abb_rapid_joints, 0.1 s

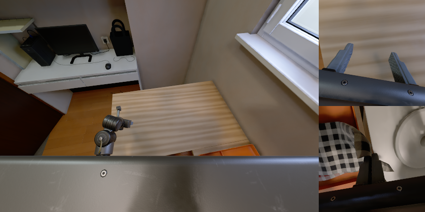R joints -14 -6 81 114 44 -96 -46, -38 -589 138, -12 -22 -97, -97 -20 16, 3. L joints -10 0 0 118 -18 -83 8, 420 233 146, 42 -3 -91, -17 -98 -5, 70. Torso joints 943. Base. Head 0 58. Camera 119 0 844, 53 0 -85, 0 -100 0
T_ROB_R: MoveAbsJ [-14.1,-5.5,81.3,113.6,43.8,-95.9,-45.7], vmax, fine, tool0;
T_ROB_R: g_MoveTo 2.9;
T_ROB_L: MoveAbsJ [-10.4,0.4,0.3,118.4,-18.3,-82.9,7.8], vmax, fine, tool0;
T_ROB_L: g_MoveTo 70.1;
Set_torso [943.0];
Set_base [0.0,0.0,0.0];
Set_head [0.0,58.1];

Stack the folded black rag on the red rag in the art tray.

T_ROB_R: MoveAbsJ [-15.8,-5.8,76.2,115.4,44.3,-96.0,-38.2], vmax, fine, tool0;
T_ROB_R: g_MoveTo 4.8;
